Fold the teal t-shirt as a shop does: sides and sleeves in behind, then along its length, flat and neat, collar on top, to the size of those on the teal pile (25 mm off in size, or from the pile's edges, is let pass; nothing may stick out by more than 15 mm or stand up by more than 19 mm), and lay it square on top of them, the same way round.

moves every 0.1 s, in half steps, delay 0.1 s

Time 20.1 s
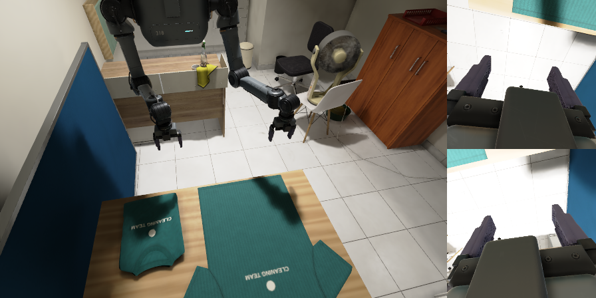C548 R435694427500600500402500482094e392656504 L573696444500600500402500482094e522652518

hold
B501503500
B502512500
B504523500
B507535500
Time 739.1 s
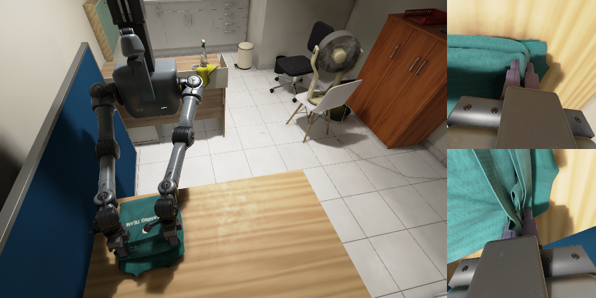C548 R393749321506595471519470407009e360696423 L445749332506596471519471406010e450688438

hold
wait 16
R497506505 L501502504
R499504504502500502513 L501500504500500500512
R498504502 L500500502
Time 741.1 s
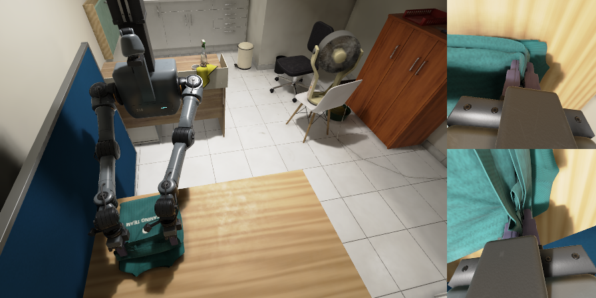C548 R393749322506595471519470406009e360697423 L445749333506596471519471406010e450689439

R498504502500500500500
L500502502
R498504502
hold
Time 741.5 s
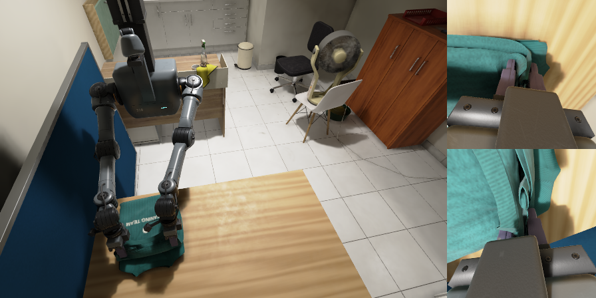C548 R393749322506596471519471406022e360697423 L445749333506596471519471406022e450689439

hold
hold
hold
hold
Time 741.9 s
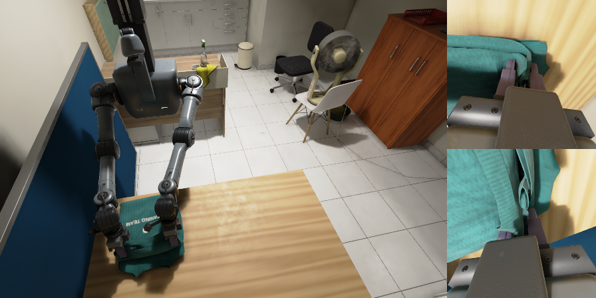C548 R393749322506596471519471406022e360696423 L445749333506596471519470406022e450690439

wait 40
R500502500500500500503 L500500500500500500503
R500500500
R502498498498500500512 L500498498498500498512
R501496494496500499500 L501496494496500499500
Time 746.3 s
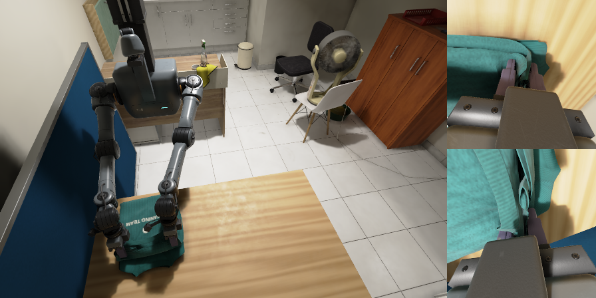C548 R393749322506596471519471406022e360696423 L445749333506596471519470406024e450689439

R502496491494500499513 L502496491494500499510
R502494489494500499500 L504494489494500499500
R502492489493500497509 L502494489493500497510
R502492487491500498500 L502492487493500497500
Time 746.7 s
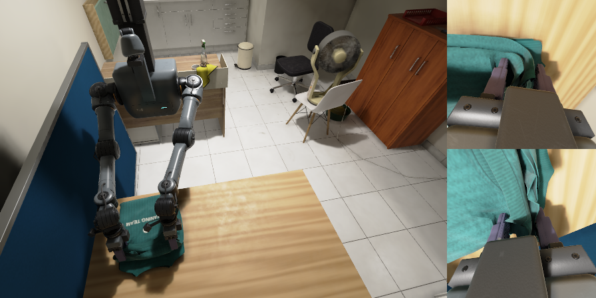C548 R393748320506594467519467408044e360697423 L446748331506594467518466408044e450690439

R502494487492500500510 L502494489494500499509
R503492487494500499500 L503492487492500500500
R503492487493500497509 L503494487491500498509
R504494489491500498500 L502494487493500497500
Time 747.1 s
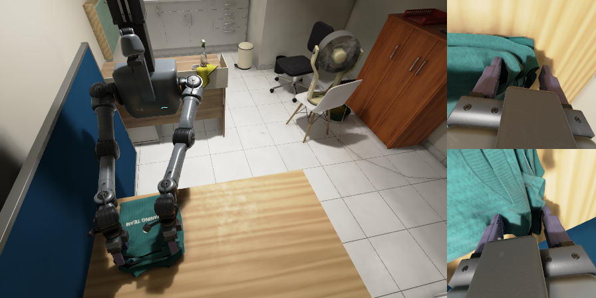C548 R393746317507592462519461410063e359697423 L446746328508592462518461410064e450691439

R502496491494500499503 L502494489494500499504
R502494491496500499500 L502494491494500499500
R503494493496500499500
L500498498
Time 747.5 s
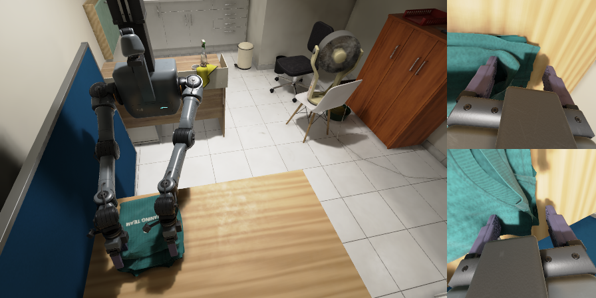C548 R394745315508590458518457412076e359697423 L447745326509590457518457412077e450692439

hold
hold
hold
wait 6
R500494498 L500494498
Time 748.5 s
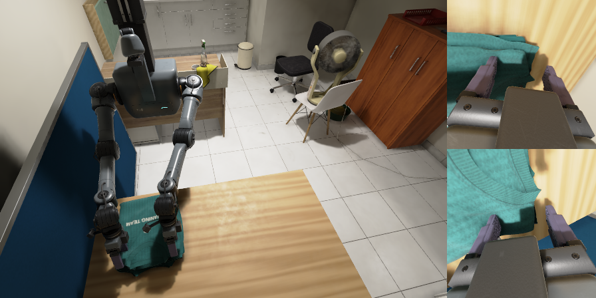C548 R394744315509590457518456412076e359698424 L447744326509590457518456412077e450692439

R500488498498500500500 L502488498498500500500
R500478498496500499500 L502478498496500499500
R500474500496500499500 L502474500496500499500
R500470500496500499500 L500470500496500499500
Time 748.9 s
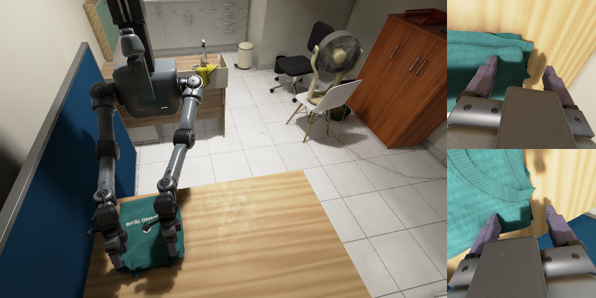C548 R394741314509589455518454413076e359699424 L447741325509589455517454413077e450693440

R500468500496500499500 L500468500496500499500
R500466500496500499500 L500466500496500499500
R500468502496500499500 L500468502496500499500
R498468502496500499500 L499468504496500499500
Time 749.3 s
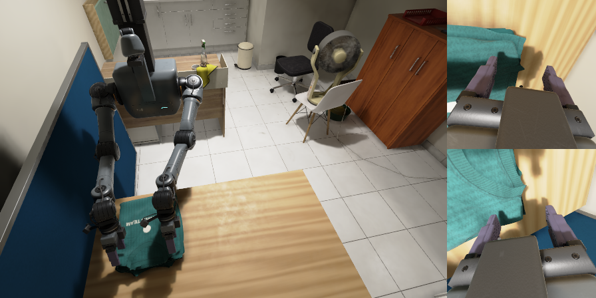C548 R394734314510587452518451415076e358701424 L447733325510587452517451414077e451696441

R499470504496500499500 L499470504496500499500
R499478504 L498478502496500499500
R500486502498500500500 L498486502
R500492500
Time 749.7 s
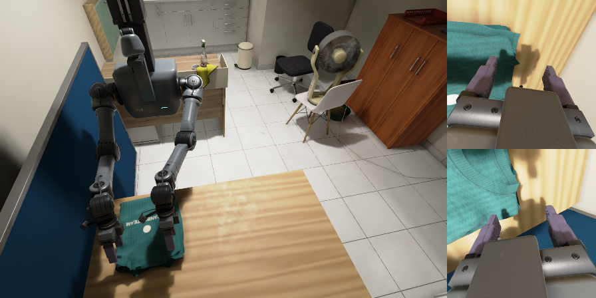C548 R394728315510586450517449416076e357702425 L447728326510586449517448416077e452699442

L500496500
hold
hold
R500502500500500500496 L500504500500500500495
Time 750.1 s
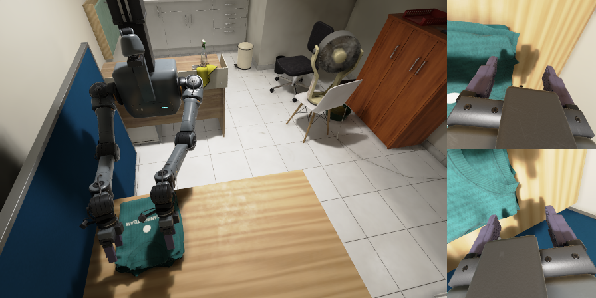C548 R394727315510586449517448416076e357702425 L446727326510586449517448416077e452699442

R498506498 L500508500
R496510499500500500495 L500516500
R493514497 L500522500
R491518498498500498495 L500526502498500500500
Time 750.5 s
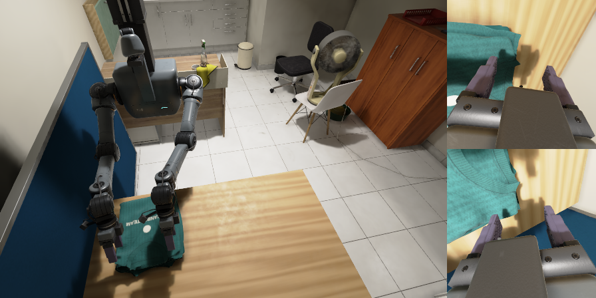C548 R393729315510586449517448416071e357703425 L447730326510586449517448416073e452699442

R491522498 L500528502498500500495
R493524497500500500495 L500530502
R495524495 L500526502498500500495
R497522495498500500495 L500526500
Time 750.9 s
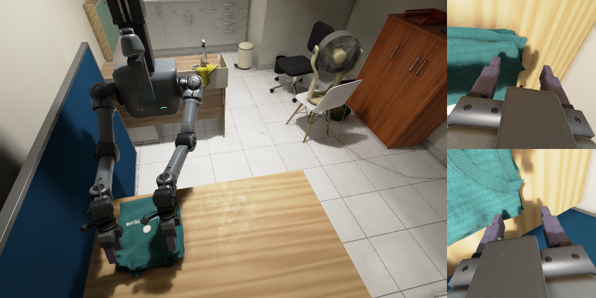C548 R392734314510585449517448417061e356705426 L447736327510585449517448416062e451702443

R498526498 L500528500500500498495
R498526498500500500495 L500526500e507506503
R498526498 L500526500500500500495
R499526496500500500495 L502526500
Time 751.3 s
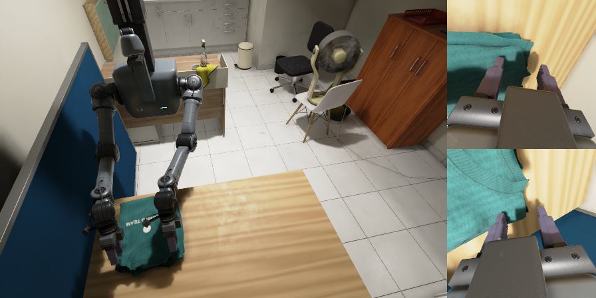C548 R391739314510585448517447417051e355706426 L447742327511585448516447417052e452705444

R500528498e506506507 L500524500500500500495
R500526498500500500495 L500522500
R502526500 L500520502500500500495
R500516498498500500495 L500514500
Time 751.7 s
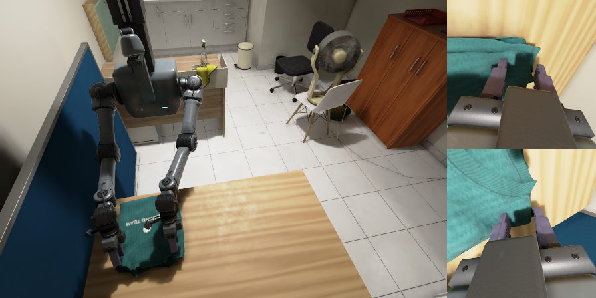C548 R391745313510585448517447417041e356707427 L447747327511585448516447417042e452706444

R500512500 L500510500500500500495
R500508500500500500495
L500506500500500500495
R500500500500500500495 L500506500
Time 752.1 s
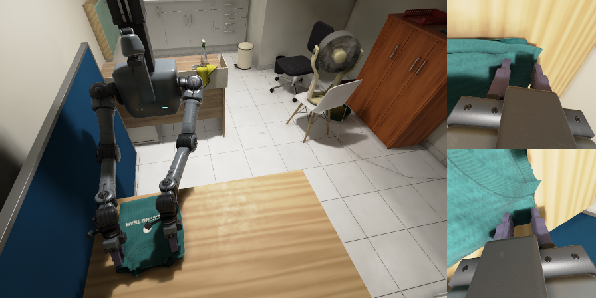C548 R391747313510585448517447417031e356707427 L447748327511585448516447417031e452706445

L500502500498500500495
R500500500500500498495
L502502500500500500495
R500500500500500500495
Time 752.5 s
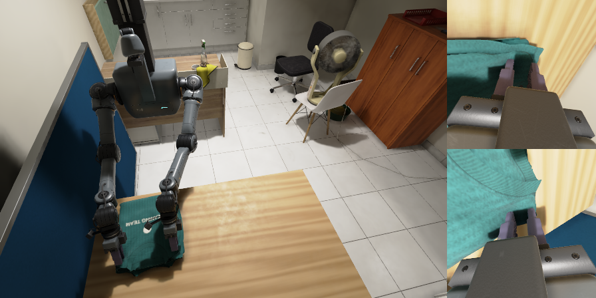C548 R391748313511585448517447417021e356707427 L447748327510585448516447417021e452707445

L502500498500500500495
hold
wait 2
L500500500
R500500498500500500497
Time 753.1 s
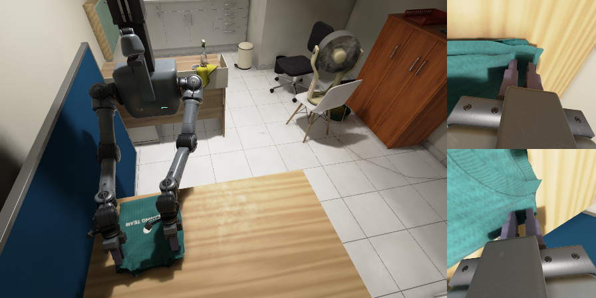C548 R391747313511585448517447417016e356707427 L447748327510585448516447417016e452706445

L500500500500500500497
hold
hold
hold
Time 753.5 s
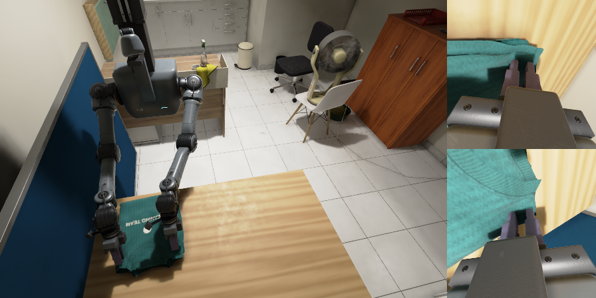C548 R391747313511585448517447417015e356707427 L447748327510585448516447417013e452706445

R502500498498500500500 L502502498
R501502496 L501502494
R499502494498500498500 L501500494498500500500
R499502494 L503500493
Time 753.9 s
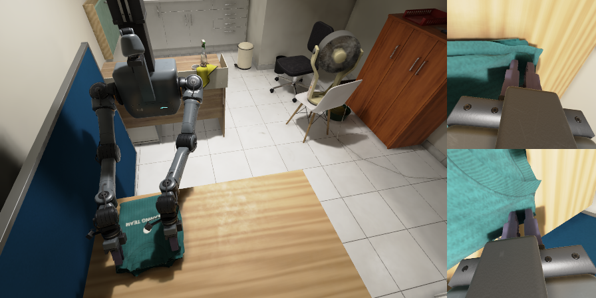C548 R391748312511584447517446417013e356707427 L447748326510585448516447417013e452705444

R499504496498500500500 L503504493498500498500
R501502494 L501502494
R499502494498500498500 L501500494
R499500494498500498500 L501500494
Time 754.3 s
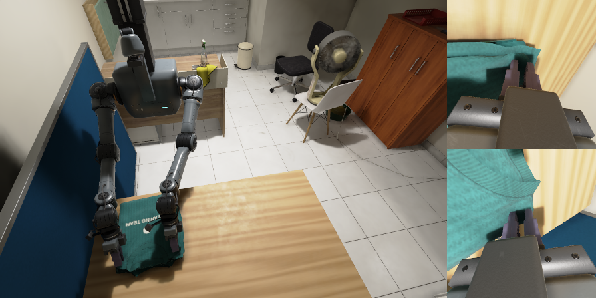C548 R391748311511583446517445418013e356706426 L447749325511584447516446418013e452704444

R499502496 L501502496
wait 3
L500502500
hold
hold
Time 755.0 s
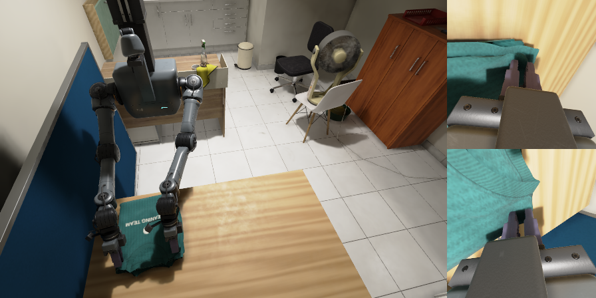C548 R391748311511583445517444419013e356706426 L447749324511584447516446418013e451702443

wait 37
R500500498
R497500496498500500500
R497502496
R495502495
R494502493
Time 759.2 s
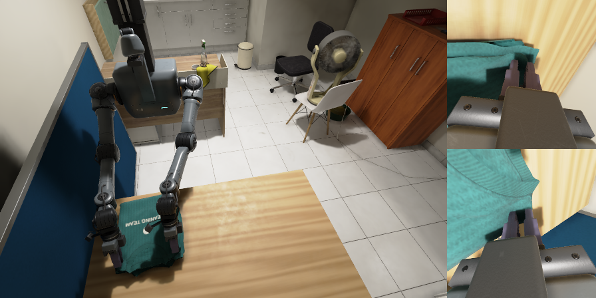C548 R390748310511583445517444419013e356706426 L447749324511584447516446418013e451703443

R492502489498500500500
R490502490
R490502492498500498500
R492502491
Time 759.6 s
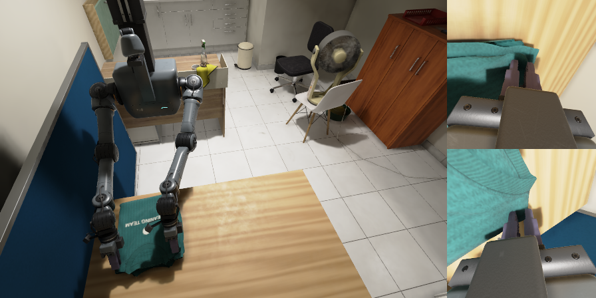C548 R389748308511582444517443420013e355704425 L447749324511584447516446418013e451703443

R492504491498500500500
R490502490
R490502490498500500500
R490500492
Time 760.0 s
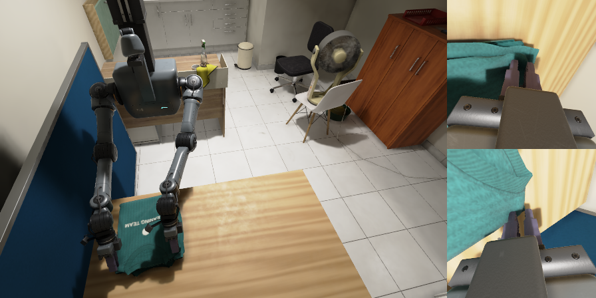C548 R387749306512581443517442420013e354702424 L447749324511584447516446418013e451703443

R493494493
R493482495
R493472497
R496466499
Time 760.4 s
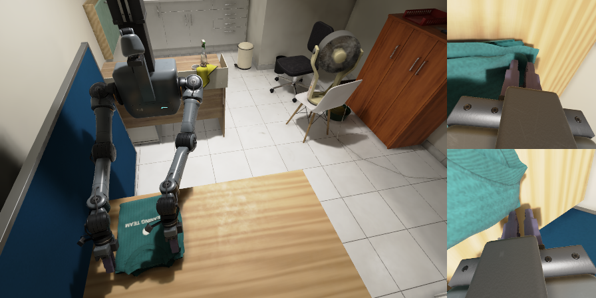C548 R385746305512581443517441421013e354701423 L447749324511584447516446418013e451703443

R498466502
R499464504
R497462507502500500500
R498466509
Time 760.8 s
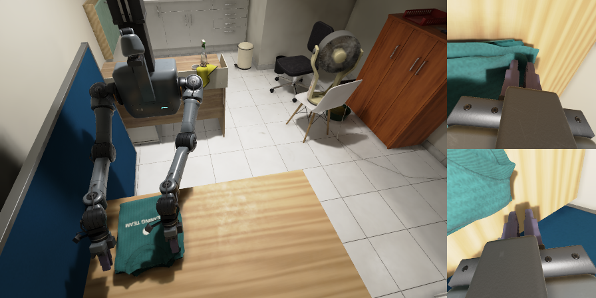C548 R384738305512581443517442421013e353701424 L447749324511584447516446418013e451703443

R500472508
R499480506
R499486504
hold
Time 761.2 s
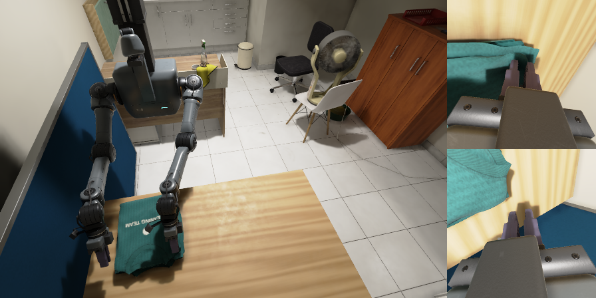C548 R384733307512581443517442420013e352702424 L447749324511584447516446418013e451702443

hold
hold
L500496500498500500500
L500492500498500500503
L502488500
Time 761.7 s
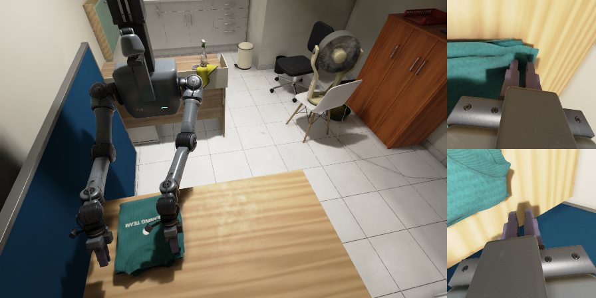C548 R384732307512581443517442420013e352702424 L447748324511584446516445418013e452703443

L502482500498500498504
L502474500496498499500
L502474502496500499508
R500500500 L505476503492508500500
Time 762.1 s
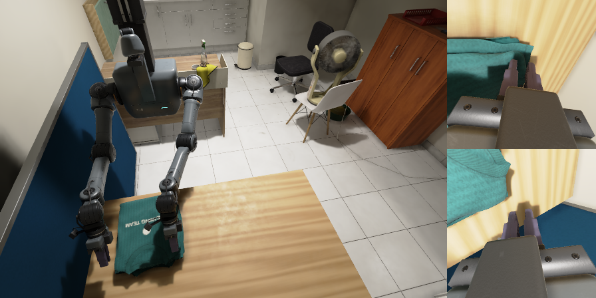C548 R384732307512581443517442420013e352702424 L448745324511583445516444419017e452704444

L505482505490518500504
L508484509488526500500
L509484513484530501504
L509488516482530502500
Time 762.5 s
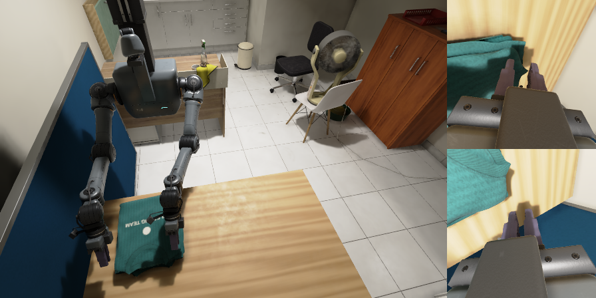C548 R384732307512581443517442420013e352702424 L449740325504578438506438422025e454712448

L510490518484532501504
L510492518484532501500
L510494518484532501500
L508498521484532501500e493518516
